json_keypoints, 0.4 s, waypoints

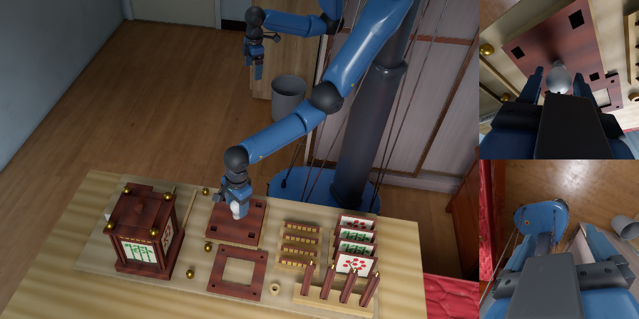R 310 -225 983, 1 0 -100, 0 -100 0, 94. L 566 306 860, 0 -1 -100, -36 93 -1, 56. Base. Camera 829 1082 1940, -23 -65 -72, -94 33 0
{"right": {"points": [309.8, -225.2, 1102.8, 310.2, -168.3, 982.8, 310.5, -282.3, 982.9]}, "left": {"points": [565.7, 306.4, 980.0, 552.2, 341.2, 859.8, 579.7, 270.1, 860.3]}, "base": [0.0, 0.0, 0.000]}

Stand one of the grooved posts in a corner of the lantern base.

{"right": {"points": [309.7, -225.2, 1102.5, 310.1, -168.4, 982.5, 310.4, -282.4, 982.6]}, "left": {"points": [565.5, 307.4, 1006.7, 551.9, 342.2, 886.5, 579.4, 271.1, 887.0]}, "base": [-0.1, 0.1, 0.000]}
